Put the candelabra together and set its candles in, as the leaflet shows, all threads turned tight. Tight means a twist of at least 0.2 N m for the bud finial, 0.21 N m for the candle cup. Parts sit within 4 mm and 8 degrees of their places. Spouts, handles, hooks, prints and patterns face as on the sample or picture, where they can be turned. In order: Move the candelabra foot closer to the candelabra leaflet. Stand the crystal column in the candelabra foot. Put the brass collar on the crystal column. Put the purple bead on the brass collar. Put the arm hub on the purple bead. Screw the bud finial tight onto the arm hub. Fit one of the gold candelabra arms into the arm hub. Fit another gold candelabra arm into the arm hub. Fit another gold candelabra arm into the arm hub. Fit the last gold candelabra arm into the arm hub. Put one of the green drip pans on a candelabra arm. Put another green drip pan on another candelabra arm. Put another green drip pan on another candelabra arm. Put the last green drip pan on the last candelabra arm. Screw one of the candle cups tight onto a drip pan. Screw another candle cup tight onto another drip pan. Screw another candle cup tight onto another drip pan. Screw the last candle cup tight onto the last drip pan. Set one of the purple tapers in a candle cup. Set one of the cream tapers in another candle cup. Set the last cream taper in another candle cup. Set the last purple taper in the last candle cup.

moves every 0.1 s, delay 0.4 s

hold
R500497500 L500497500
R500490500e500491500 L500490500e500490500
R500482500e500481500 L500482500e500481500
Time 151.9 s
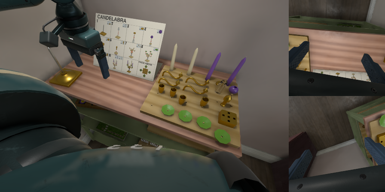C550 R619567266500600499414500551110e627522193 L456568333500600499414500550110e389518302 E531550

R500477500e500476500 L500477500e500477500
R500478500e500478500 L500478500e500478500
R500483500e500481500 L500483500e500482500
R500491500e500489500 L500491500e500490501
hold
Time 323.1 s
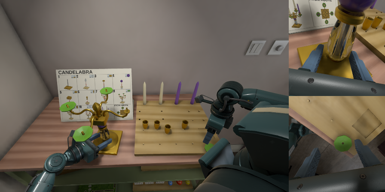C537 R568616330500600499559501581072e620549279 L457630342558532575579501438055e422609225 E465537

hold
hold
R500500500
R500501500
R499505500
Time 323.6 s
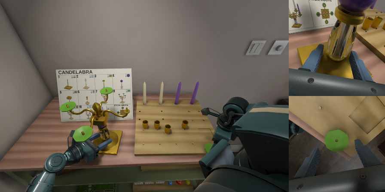C537 R575627327501600499558500582072e620549273 L457630342558532575579501438055e422609225 E465537

R499510501500501501500
R499516501
R500519500e499503506
R500517500e499503506
R500513501e499503505
R500507500
R500503500
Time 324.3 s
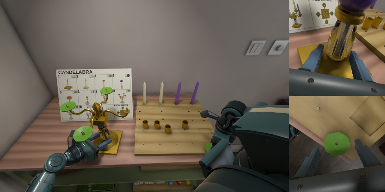C537 R575632327500600499558501581072e620549275 L457630342558532575579501438055e422609225 E465537

hold
R500500500499500500460
R500500500499500500460
R500500501500500500460
R500500501500500500460
R500500500500500500490
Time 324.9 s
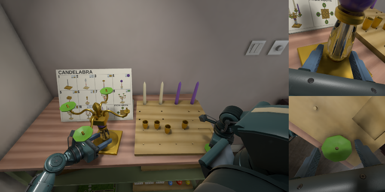C537 R575637327500600499558501581072e620550277 L457630342558532575579501438055e422609225 E465537

R500500500500500500490
R499499500500500500490
R499494501
R500487501
R500484500
R500485500
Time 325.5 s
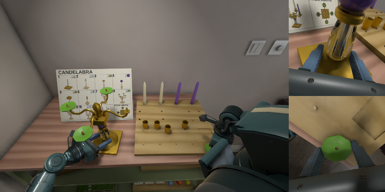C537 R575637327500600499558501581058e620550277 L457630342558532575579501438055e422609225 E465537

R500491501
hold
R499500500
hold
R499499501
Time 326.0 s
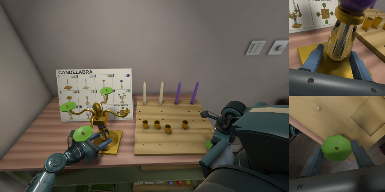C537 R575631327500600499558501581058e620549274 L457630342558532575579501438055e422609225 E465537

R498493501
R494485501e500502498
R484474502500499500500e499504503
R473466504500498500500
R465463505500498500500
